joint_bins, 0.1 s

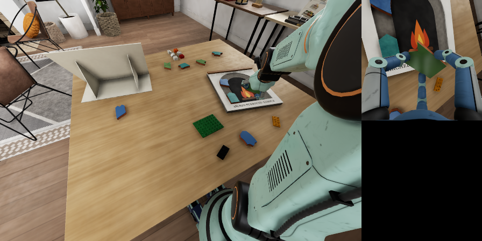R joints 46 -5 121 2 21 96, 338 -363 128, 31 -50 -81, -78 -62 8, 54, tips 0 -33 146, 32 18 147, -29 18 146. Torso joints 69. Base. Head -26 54. Camera 73 178 522, 52 -26 -81, -44 -90 0

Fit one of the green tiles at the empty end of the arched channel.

133 138 117 129 130 139 70 128 128 128 128 128 128 128 128 128 128 128 128 128 128 128
